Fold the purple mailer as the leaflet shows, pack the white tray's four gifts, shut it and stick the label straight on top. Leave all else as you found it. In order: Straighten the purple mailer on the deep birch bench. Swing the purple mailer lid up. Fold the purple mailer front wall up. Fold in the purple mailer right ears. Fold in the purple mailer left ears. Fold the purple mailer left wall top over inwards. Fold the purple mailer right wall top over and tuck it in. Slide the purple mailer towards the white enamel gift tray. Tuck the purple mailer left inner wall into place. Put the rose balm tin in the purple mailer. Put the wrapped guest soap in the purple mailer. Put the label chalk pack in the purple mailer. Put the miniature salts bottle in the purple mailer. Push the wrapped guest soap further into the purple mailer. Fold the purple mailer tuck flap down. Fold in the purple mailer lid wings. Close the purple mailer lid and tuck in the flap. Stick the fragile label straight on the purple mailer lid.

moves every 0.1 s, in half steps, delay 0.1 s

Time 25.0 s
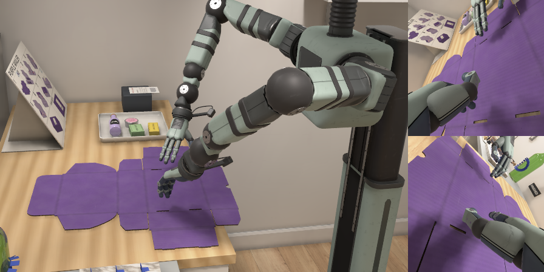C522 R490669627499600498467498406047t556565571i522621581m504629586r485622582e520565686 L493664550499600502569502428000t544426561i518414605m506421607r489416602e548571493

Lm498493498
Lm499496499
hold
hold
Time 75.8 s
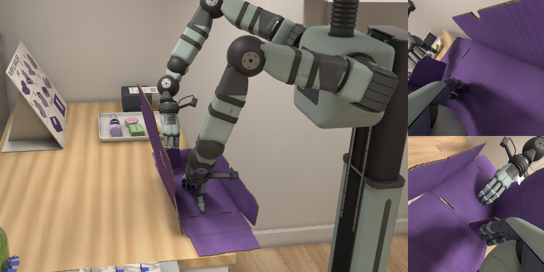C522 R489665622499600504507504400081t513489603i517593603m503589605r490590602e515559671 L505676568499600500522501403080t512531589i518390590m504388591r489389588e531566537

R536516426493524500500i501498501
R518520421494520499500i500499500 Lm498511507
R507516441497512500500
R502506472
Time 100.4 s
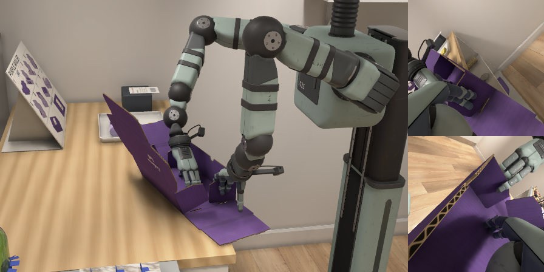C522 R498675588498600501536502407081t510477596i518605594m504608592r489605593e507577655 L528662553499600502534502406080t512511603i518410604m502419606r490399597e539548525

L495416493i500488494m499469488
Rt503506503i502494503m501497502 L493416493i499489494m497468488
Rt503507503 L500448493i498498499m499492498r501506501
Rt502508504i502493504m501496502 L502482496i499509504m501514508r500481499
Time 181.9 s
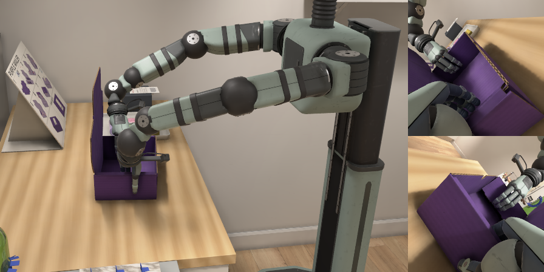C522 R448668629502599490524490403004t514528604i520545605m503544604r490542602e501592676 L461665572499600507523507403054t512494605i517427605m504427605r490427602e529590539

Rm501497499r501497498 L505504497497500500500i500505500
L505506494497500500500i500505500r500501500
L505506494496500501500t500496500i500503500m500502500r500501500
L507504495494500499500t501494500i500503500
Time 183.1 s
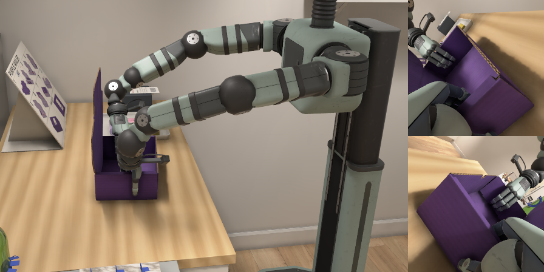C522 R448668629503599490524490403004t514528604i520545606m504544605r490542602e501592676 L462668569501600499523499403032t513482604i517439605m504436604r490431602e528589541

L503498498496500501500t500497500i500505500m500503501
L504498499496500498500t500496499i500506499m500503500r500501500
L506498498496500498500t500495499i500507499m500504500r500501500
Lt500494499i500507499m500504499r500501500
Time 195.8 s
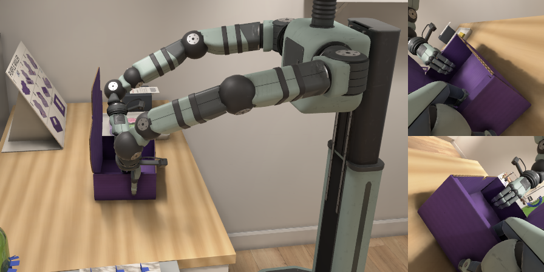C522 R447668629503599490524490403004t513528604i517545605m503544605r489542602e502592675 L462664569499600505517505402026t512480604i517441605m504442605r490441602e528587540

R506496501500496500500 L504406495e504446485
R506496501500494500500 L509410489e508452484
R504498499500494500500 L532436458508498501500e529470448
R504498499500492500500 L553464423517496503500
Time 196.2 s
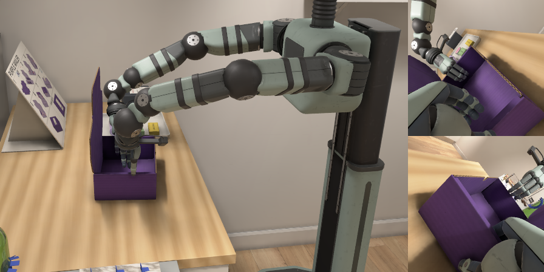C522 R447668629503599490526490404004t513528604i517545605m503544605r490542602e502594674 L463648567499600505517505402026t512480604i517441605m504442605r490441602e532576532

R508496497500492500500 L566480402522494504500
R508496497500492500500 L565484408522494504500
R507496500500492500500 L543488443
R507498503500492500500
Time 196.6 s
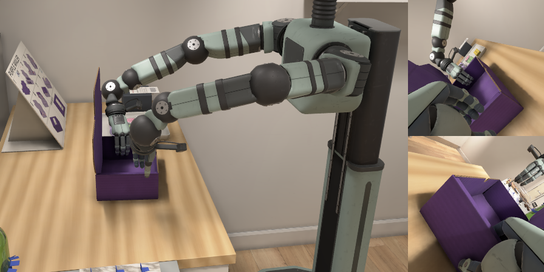C522 R447668629504599490532490406004t513528604i517546605m503544605r490542602e502598670 L475644548495598520521520404026t512480604i517441605m504442605r490441602e546575514

L501498504500500500500
L500500507500500500500
hold
hold
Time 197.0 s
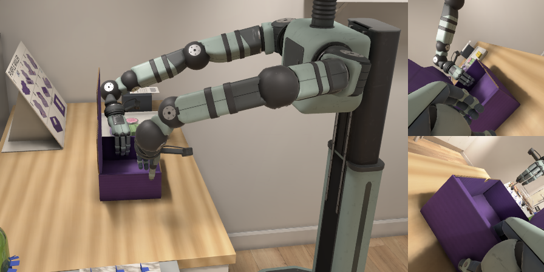C522 R447668629504599490534490407004t513528604i517546605m503544605r490542602e503599669 L475644548496598520520521404026t512480604i517441605m504442605r490441602e546575514

hold
hold
L501498502
L500498503
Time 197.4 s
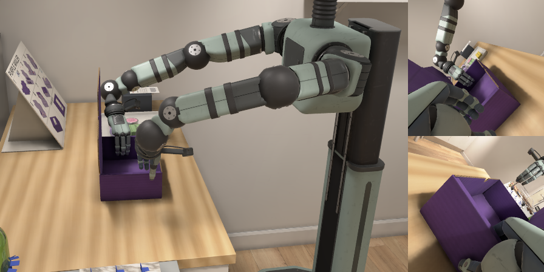C522 R447668629504599491534490407004t513528604i517546605m503544605r490542602e503599669 L476643548496598520520521404026t512480604i517441605m504442605r490441602e546575514

R508496501
hold
hold
hold
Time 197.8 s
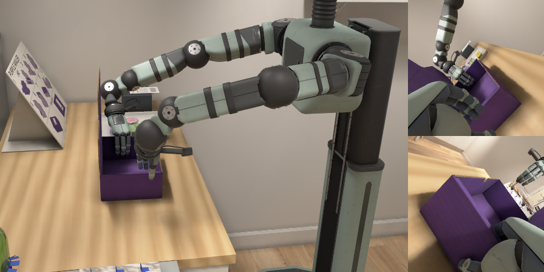C522 R448668629504599491534490407004t513528604i517546606m503544605r490542602e503599669 L475643548496598520520521404026t512480604i517441605m504442605r490441602e546575515

Rt498510497i500493498m500498500
Rt500499500i500499500m500499500r500499500
Ri500501500m500501500r500501500
hold
Rt499500500i500501500m500502500r500502500
Ri500501500r500502500
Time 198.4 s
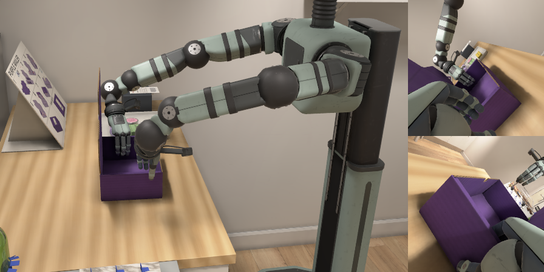C522 R448668629504599491534490407008t514526604i517547606m503545605r490543602e503599669 L475643548496598520520521404026t512480604i517441605m504442605r490441602e546575515

Rt499496500i500505500m500505500r500506500
Rt499492500i500512499m500511500r500509500
Rt499489500i500513499m500512500r500517500
Rt500489500i500513499m500513500r500513500
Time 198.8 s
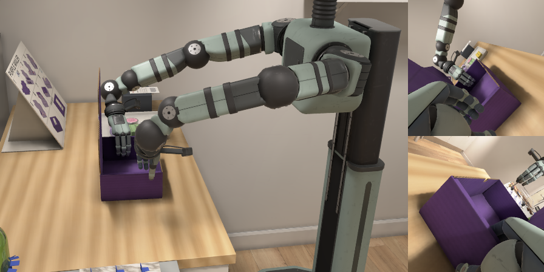C522 R448668629504599491534490407025t513519604i517557605m503555605r489553602e503599669 L475643548496598520520521404026t512480604i517441605m504442605r490441602e546575515

R507498503t500489500i500511500m500513500r500514500
Rt500489500i500510500m500513500r500511500
Rt500489500i500511500m500512500r500513500
Rt500489500i500511500m500512500r500514500
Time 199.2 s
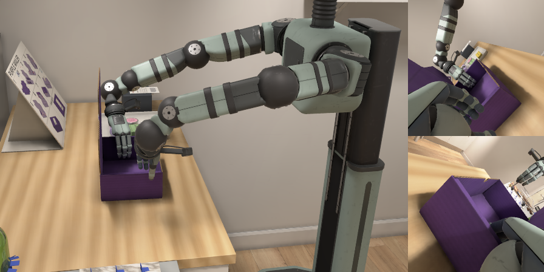C522 R448668629504599491534490407052t513506605i518571605m503570605r489569602e503599669 L475643548496598520520521404026t512480604i517441605m504442605r490441602e546575515

Rt500491500i500509500m500509500r500511500
Rt500496500
hold
Rt500501500
hold
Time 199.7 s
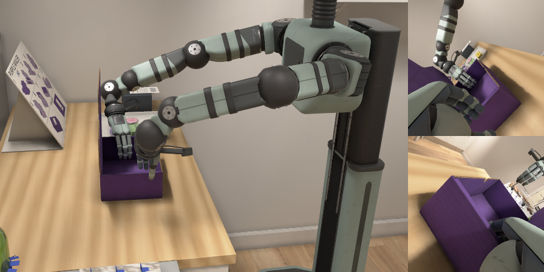C522 R448668629504599491534490407068t512499605i518579605m503579605r489580602e503599669 L475643548496598520520521404026t512480604i517441605m504442605r490441602e546575515

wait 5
R508484501500504500500
R511460502498510501500
R513438505498512501500
R515430507500516500500 L504498502
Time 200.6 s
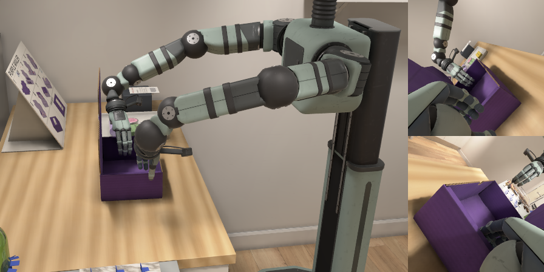C522 R449661629503599490529489405068t512499605i518579605m503579605r489580602e501587677 L475644548496598520520521404026t512480604i517441605m504442605r490441602e546575515

R516418508500524500500
R515414518500532500500e517418569
R513430547506546498500
R512456570510558498500
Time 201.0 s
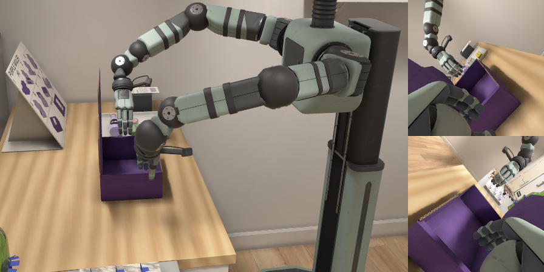C522 R451644636501600492499492400068t512499605i518579605m503579605r489580602e505568692 L475644548496598520520521404026t512480604i517441605m504442605r490441602e546575515

R509470582513564498500
R508476580513566498500
R506486579510566498500
R507498576508566497500
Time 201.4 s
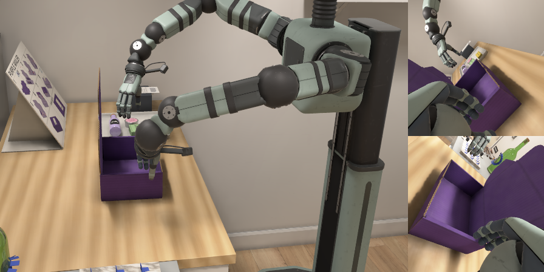C522 R452640651500600499458499409068t512499605i518579605m503579605r489580602e514559708 L475643548496598520520521404026t512480604i517441605m504442605r490441602e546575515

R507510576505566497500
R506516574503566498500
R506520574503566498500
R505520573503566498500e518516529
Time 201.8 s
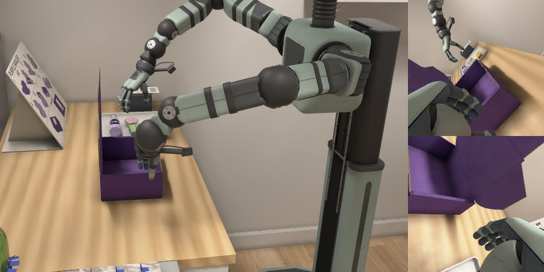C522 R453644669503600501416503445068t512499605i518579605m503579605r489580602e521559718 L475643548496598520520521404026t512480604i517441605m504442605r490441602e546576515

R506520574503566498500
R506520574502566496500
R506520574502568496500
R506520574503568498500
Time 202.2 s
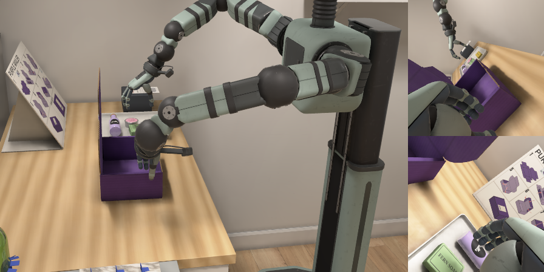C522 R454648683506600500401506485068t512499605i518579605m503579605r489580602e524562723 L475643548496598520520521404026t512480604i517441605m504442605r490441602e546576515

R507520573503566498500
R507518566503560498500
R504510541502538499500
hold
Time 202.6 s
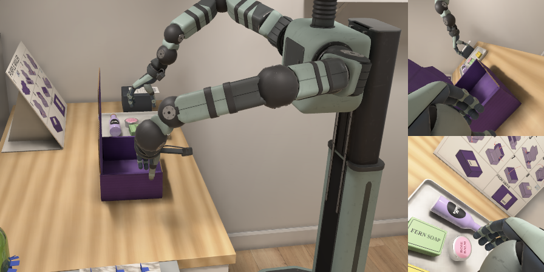C522 R455652696507600499404507525068t512499605i518579605m503579605r489580602e523563722 L475644548496598520520521404026t512480604i517441605m504442605r490441602e546576515

hold
hold
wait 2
R499500496
hold
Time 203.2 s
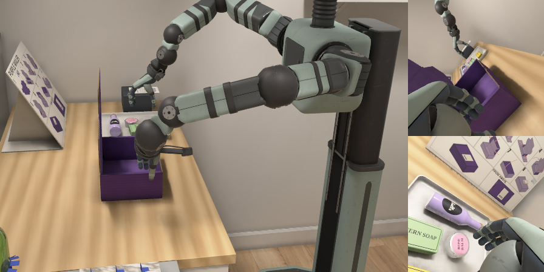C522 R455652696507600499404507526068t512499605i518579605m503579605r489580602e523562722 L475643548496598520520521404026t512480604i517441605m504442605r490441602e546576515

hold
hold
R475526510
R449554519
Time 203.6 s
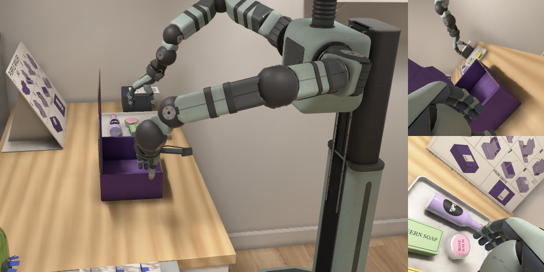C522 R453654696507600499404507526068t512499605i518579605m503579605r489580602e521563720 L476643548495598520520521404026t512480604i517441605m504442605r490441602e546576515

R451566517
R466560511
R486552505
R498544501
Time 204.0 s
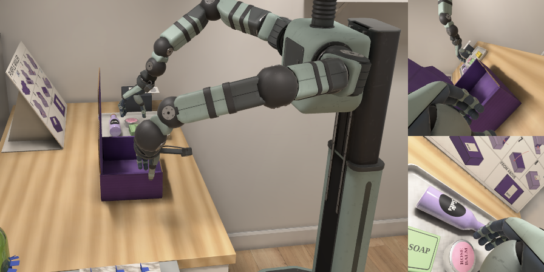C522 R445666699507600499404507526068t512499605i518579605m503579605r489580602e515571714 L475644548496598520520521404026t512480604i517441605m504442605r490441602e546576515

R503526500
R503510500
hold
hold
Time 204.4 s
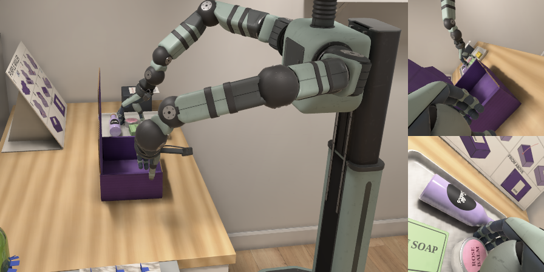C522 R445671699507600499404507526068t512499605i518579605m503579605r489580602e514573713 L475643548495598520520521404026t512480604i517441605m504442605r490441602e546575515

Rt500503500i500496500m500496500r500497500
Rt500505500i500494500m500495500r500495500
Ri500494500m500495500r500495500
Rt500504500i500494500m500495500r500495500
Rt500504500i500494500m500495500r500495500
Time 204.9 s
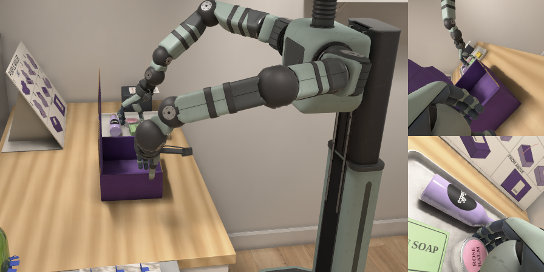C522 R445671699507600499404507526057t513503605i517573605m503574605r489574602e514573713 L475644548496598520520521404026t512480604i517441605m504442605r490441602e546576515

Rt500504500i500494500m500495500r500495500
R503498500t500504500i500495500m500495500r500495500
Rt500504500i500495500m500495500r500495500
Rt500504500i500495500m500495500r500495500
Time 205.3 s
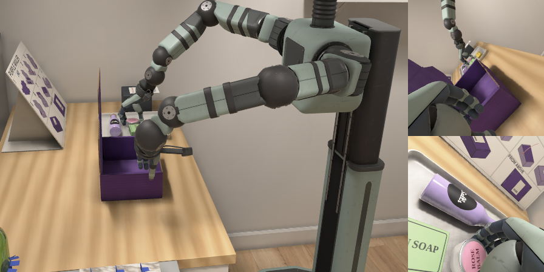C522 R445671699507600499404507526048t513507605i517567605m503569605r489569602e514573714 L475644548496598520520521404026t512480604i517441605m504442605r490441602e546576515

Rt500499500i501500500m500495500r500495500
Rt500501500i500499500m500501500r500495500
Rt500507500i500497500m501500500r500496500
Rt501513499i499494499m500499499
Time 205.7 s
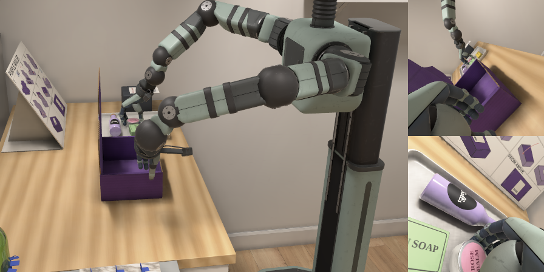C522 R445671699507600499404507526046t513508605i518566605m503567605r490562602e514573714 L475644548496598520520521404026t512480604i517441605m504442605r490441602e546576515

Rt501514498i500493499m500496499
Rt501512499
Rt500513499i500491499m500494500r500498500
Rm500494499
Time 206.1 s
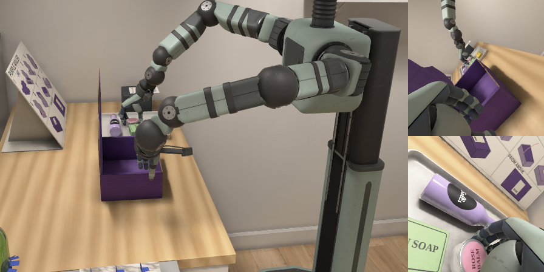C522 R445671699507600499404507526043t513510605i518565605m503566605r490561602e514573714 L475644548496598520520521404026t512480604i517441605m504442605r490441602e546576515

hold
hold
R502462499e509486509
R503426493
R507414465500494500500
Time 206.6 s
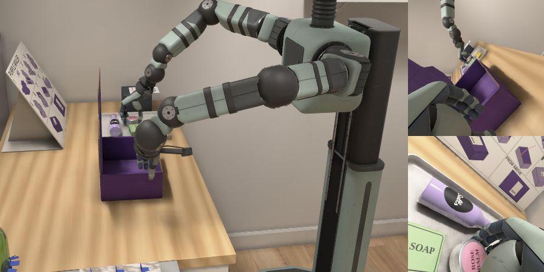C522 R445664698507600499404507526043t513509605i518565605m503566605r489560602e516570716 L475644548496598520520521404026t512480604i517441605m504442605r490441602e546575515

R514426434500488500500
R518442404500484500500
R521458387500482500500
R524466381500480500500
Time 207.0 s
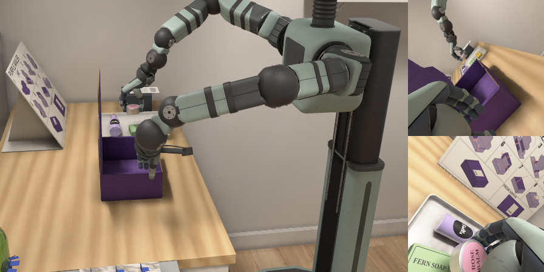C522 R448651680507600499401507515043t512509605i518565605m503566605r489560602e515561711 L475643548496598520520521404026t512480604i517441605m504442605r490441602e546575515

R524466381500478500500e476480446
R525468382500478500500
R523472383499480498500
R520478379499482498500
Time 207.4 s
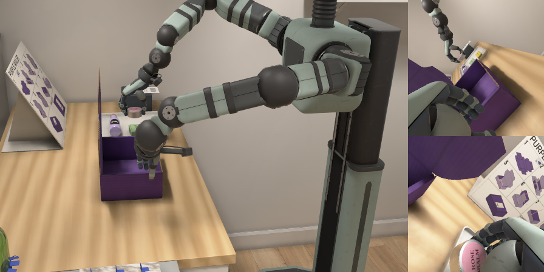C522 R452645655507600500400507500043t512509605i518565605m503566605r489560602e510556699 L475644548496598520520521404026t512480604i517441605m504442605r490441602e546575515

R518486377500482500500
R517494375500482500500
R515502379500484500500e480514409
R513526400500488500500
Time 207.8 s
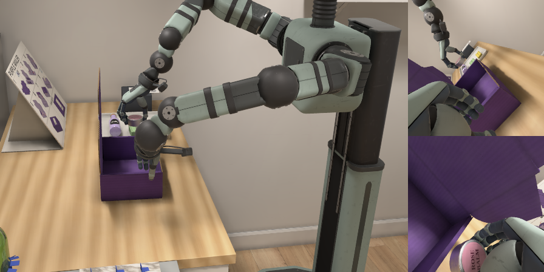C522 R456644625507600502401507486043t512509605i518565605m503566605r489560602e506555680 L475644548496598520520521404026t512480604i517441605m504442605r490441602e546575515

R510550424498492501500
R506570459
R504578488500498500500
R503576500
